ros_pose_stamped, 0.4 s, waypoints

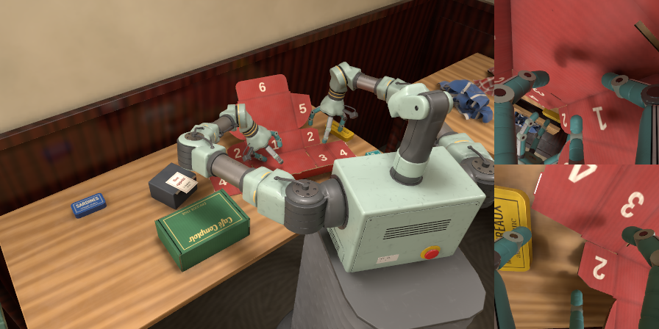R 646 -74 837, -2 14 -99, -15 98 14, 118, tips 0 -67 147, 58 34 147, -58 33 146. L 558 150 820, 2 -58 -82, 24 80 -56, 72, tips 0 42 146, 39 -23 147, -39 -23 147. Base. Camera -541 458 1796, 73 -14 -67, -18 -98 0
right_pose: {position: {x: 0.6457, y: -0.0740, z: 0.8371}, orientation: {x: 0.078, y: -0.995, z: -0.069, w: 0.006}}
right_gripper: {position: 0.1181}
right_thumb: {thumb_x: 0.0000, thumb_y: -0.0672, thumb_z: 0.1466}
right_index: {index_x: 0.0582, index_y: 0.0335, index_z: 0.1466}
right_middle: {middle_x: -0.0578, middle_y: 0.0334, middle_z: 0.1464}
left_pose: {position: {x: 0.5585, y: 0.1502, z: 0.8197}, orientation: {x: 0.113, y: 0.947, z: -0.299, w: 0.045}}
left_gripper: {position: 0.0723}
left_thumb: {thumb_x: 0.0000, thumb_y: 0.0422, thumb_z: 0.1460}
left_index: {index_x: 0.0395, index_y: -0.0226, index_z: 0.1469}
left_middle: {middle_x: -0.0387, middle_y: -0.0227, middle_z: 0.1467}
base: {forward: 0.0000, left: 0.0000, turn_left: 0.000}

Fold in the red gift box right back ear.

right_pose: {position: {x: 0.5738, y: -0.0581, z: 0.8238}, orientation: {x: 0.078, y: -0.995, z: -0.068, w: 0.005}}
right_gripper: {position: 0.1180}
right_thumb: {thumb_x: 0.0000, thumb_y: -0.0672, thumb_z: 0.1462}
right_index: {index_x: 0.0578, index_y: 0.0335, index_z: 0.1460}
right_middle: {middle_x: -0.0581, middle_y: 0.0337, middle_z: 0.1463}
left_pose: {position: {x: 0.5533, y: 0.1492, z: 0.8065}, orientation: {x: 0.109, y: 0.945, z: -0.307, w: 0.033}}
left_gripper: {position: 0.0860}
left_thumb: {thumb_x: 0.0000, thumb_y: 0.0627, thumb_z: 0.1472}
left_index: {index_x: 0.0388, index_y: -0.0226, index_z: 0.1471}
left_middle: {middle_x: -0.0388, middle_y: -0.0230, middle_z: 0.1469}
base: {forward: -0.0001, left: 0.0001, turn_left: 0.000}
